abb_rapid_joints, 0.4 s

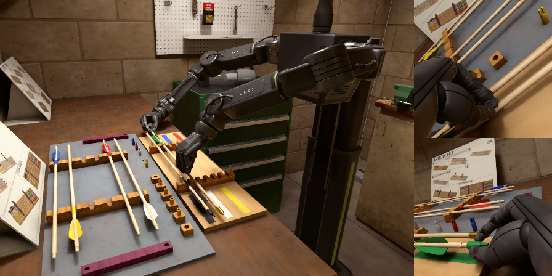R joints 72 52 -117 61 42 44 103, 607 -282 40, 14 88 -44, 97 -3 26, 0, tips 13 30 104, 14 48 105, 5 37 58, -8 34 51, -18 34 46. L joints 94 29 -119 90 52 -51 83, 609 116 48, 1 0 -100, -100 -1 -1, 0, tips 12 -33 105, 21 -39 104, 5 -40 103, -8 -35 51, -18 -34 46. Torso joints 783. Base. Camera 883 832 445, -40 -84 -36, -91 42 1
T_ROB_R: MoveAbsJ [72.5,52.3,-116.8,60.5,41.7,44.4,103.3], vmax, fine, tool0;
T_ROB_R: g_MoveTo 0.0;
T_ROB_R: Set_thumb [13.1,30.3,104.2];
T_ROB_R: Set_index [13.8,48.4,105.5];
T_ROB_R: Set_middle [5.3,36.8,57.8];
T_ROB_R: Set_ring [-7.9,34.2,51.3];
T_ROB_R: Set_little [-18.2,33.7,46.3];
T_ROB_L: MoveAbsJ [94.3,29.2,-118.5,89.8,52.0,-50.8,83.0], vmax, fine, tool0;
T_ROB_L: g_MoveTo 0.0;
T_ROB_L: Set_thumb [12.2,-33.5,104.6];
T_ROB_L: Set_index [21.1,-38.9,104.3];
T_ROB_L: Set_middle [5.0,-40.2,102.8];
T_ROB_L: Set_ring [-8.5,-34.8,51.4];
T_ROB_L: Set_little [-17.7,-33.7,46.5];
Set_torso [782.7];
Set_base [0.0,0.0,0.0];

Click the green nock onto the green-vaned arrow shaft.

T_ROB_R: MoveAbsJ [72.6,52.0,-116.6,61.0,41.9,43.6,103.2], vmax, fine, tool0;
T_ROB_R: Set_thumb [14.1,38.4,102.2];
T_ROB_R: Set_index [14.8,41.4,103.5];
T_ROB_R: Set_middle [5.3,36.8,55.8];
T_ROB_R: Set_ring [-8.9,35.2,49.3];
T_ROB_R: Set_little [-18.2,34.7,44.3];
T_ROB_L: MoveAbsJ [92.6,28.7,-119.1,88.6,51.1,-49.8,83.4], vmax, fine, tool0;
T_ROB_L: g_MoveTo 0.2;
T_ROB_L: Set_thumb [13.4,-42.1,101.7];
T_ROB_L: Set_index [18.9,-34.5,102.4];
T_ROB_L: Set_middle [4.9,-38.4,103.4];
T_ROB_L: Set_ring [-8.5,-34.8,51.2];
T_ROB_L: Set_little [-18.0,-33.0,46.9];
Set_torso [781.5];
Set_base [0.1,0.0,0.0];
